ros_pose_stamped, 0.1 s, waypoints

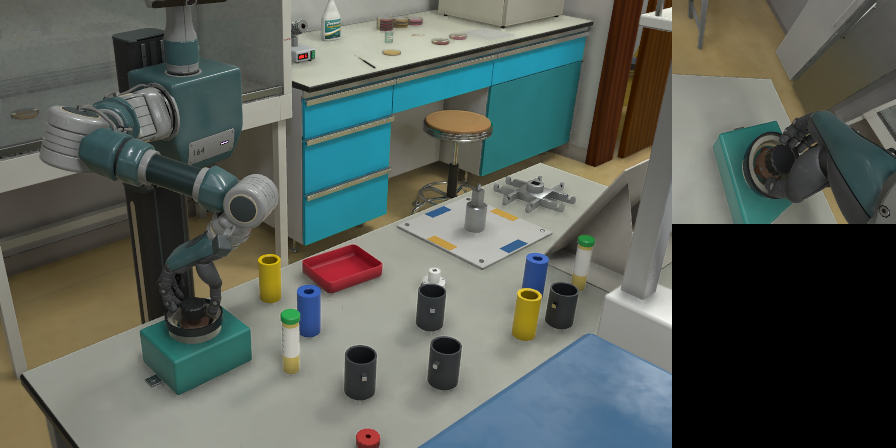R 497 -366 969, 0 0 -100, -85 -52 0, 52, tips 15 13 124, 21 80 126, 4 80 126, -12 80 122, -28 82 109. Base. Camera 1349 -1008 1656, -58 68 -45, 76 65 1
pose: {position: {x: 0.4968, y: -0.3664, z: 0.9686}, orientation: {x: -0.873, y: 0.488, z: 0.001, w: 0.001}}
gripper: {position: 0.0517}
thumb: {thumb_x: 0.0155, thumb_y: 0.0134, thumb_z: 0.1244}
index: {index_x: 0.0207, index_y: 0.0801, index_z: 0.1258}
middle: {middle_x: 0.0038, middle_y: 0.0801, middle_z: 0.1255}
ring: {ring_x: -0.0123, ring_y: 0.0801, ring_z: 0.1218}
little: {little_x: -0.0276, little_y: 0.0824, little_z: 0.1095}
base: {forward: 0.0000, left: 0.0000, turn_left: 0.000}

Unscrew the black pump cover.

pose: {position: {x: 0.4960, y: -0.3676, z: 0.9681}, orientation: {x: -0.657, y: 0.754, z: -0.002, w: 0.005}}
gripper: {position: 0.0516}
thumb: {thumb_x: 0.0155, thumb_y: 0.0129, thumb_z: 0.1244}
index: {index_x: 0.0207, index_y: 0.0804, index_z: 0.1258}
ring: {ring_x: -0.0123, ring_y: 0.0793, ring_z: 0.1217}
little: {little_x: -0.0274, little_y: 0.0817, little_z: 0.1093}
base: {forward: -0.0002, left: -0.0002, turn_left: 0.000}
